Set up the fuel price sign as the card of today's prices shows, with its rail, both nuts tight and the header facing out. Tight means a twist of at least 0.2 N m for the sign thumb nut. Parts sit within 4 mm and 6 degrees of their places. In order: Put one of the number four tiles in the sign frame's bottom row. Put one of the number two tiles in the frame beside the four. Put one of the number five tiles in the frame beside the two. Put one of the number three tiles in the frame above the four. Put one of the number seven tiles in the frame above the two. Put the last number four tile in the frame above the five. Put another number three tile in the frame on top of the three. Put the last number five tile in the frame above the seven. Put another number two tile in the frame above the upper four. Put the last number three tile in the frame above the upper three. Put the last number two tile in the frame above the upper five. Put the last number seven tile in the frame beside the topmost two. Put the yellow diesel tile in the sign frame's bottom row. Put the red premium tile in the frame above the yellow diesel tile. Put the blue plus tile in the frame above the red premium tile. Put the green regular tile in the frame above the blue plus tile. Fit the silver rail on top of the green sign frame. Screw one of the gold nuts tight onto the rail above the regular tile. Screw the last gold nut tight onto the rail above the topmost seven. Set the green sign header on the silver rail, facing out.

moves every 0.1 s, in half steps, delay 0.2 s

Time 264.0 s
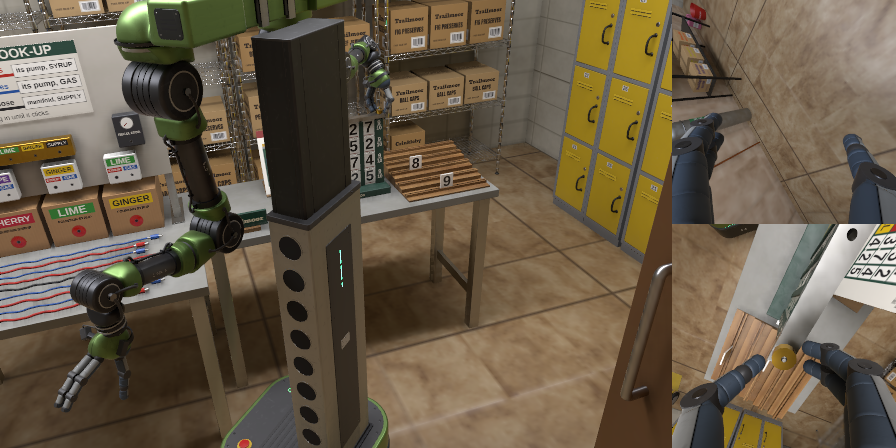C529 R532670775499600500420499561040t500471645i512528647m488528647e490613703 L363711454469581450542559569126t500575645i512426647m488426647e416666543

R500498497500388497500
R500498497501388498500
R500498497501386498500
R500498497501386498500
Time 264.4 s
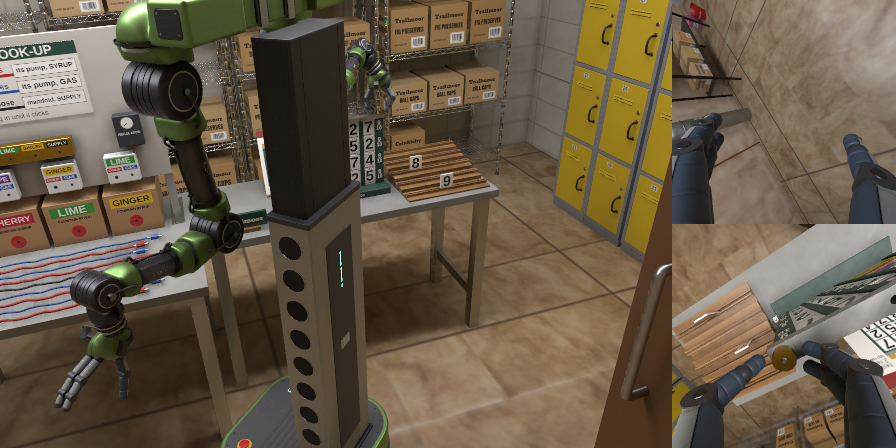C529 R532670774499600500400499504040t500471645i512528647m488528647e487629695 L363711454469581450542559569126t500575645i512426647m488426647e416666543

R500498497501388498500t500501501i500497500m500497500
R500498497501416498500t500504501i500494500m500495500
R500498497501450498500m500495500
R500500497t500505500i500494500m500495500
